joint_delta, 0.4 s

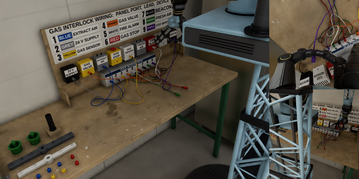R joints 35 54 6 107 -1 18 -82, 616 -307 219, 7 4 -100, 63 78 7, 0, tips 0 -12 158, 30 124 157, 0 10 160, -30 124 158. Torso joints 830. Base. Camera -261 834 757, 65 -55 -53, -69 -72 -9

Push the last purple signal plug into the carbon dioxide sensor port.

R623603620325381638217501t500507496i500503497m500489494r500500500 T501 B500500500
